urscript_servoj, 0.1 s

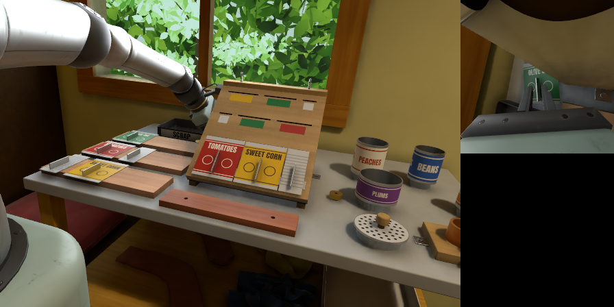R joints -27 89 -57 38 28 42 98, 850 42 46, 49 -44 -75, -87 -22 -44, 17. Torso joints 576. Base. Camera -46 -257 326, 90 27 -34, 31 -95 6
servoj([-0.4735, 1.5513, -1.0001, 0.6702, 0.4813, 0.7259, 1.7049])
rq_move(215)
set_torso([0.576])
set_base([0.000, 0.000, 0.0000])

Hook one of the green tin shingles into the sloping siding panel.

servoj([-0.4237, 1.6017, -1.0142, 0.5522, 0.4722, 0.7667, 1.7449])
